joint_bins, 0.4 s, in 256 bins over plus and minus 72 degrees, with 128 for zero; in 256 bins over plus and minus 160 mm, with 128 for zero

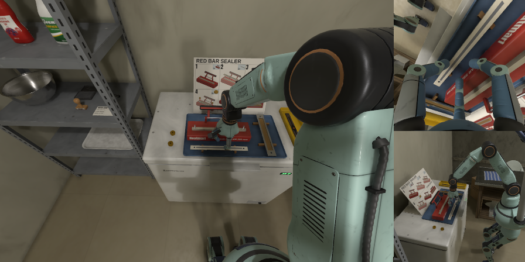R joints -10 25 107 -3 40 8, 454 81 68, 1 -1 -100, 100 8 0, 44, tips 0 -30 146, 26 15 147, -25 15 147. Torso joints 272. Base. Head 0 52. Camera 48 210 665, 62 0 -79, 0 -100 0

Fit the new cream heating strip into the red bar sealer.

118 132 122 127 130 148 78 128 128 128 128 128 128 128 128 128 128 128 128 128 128 128
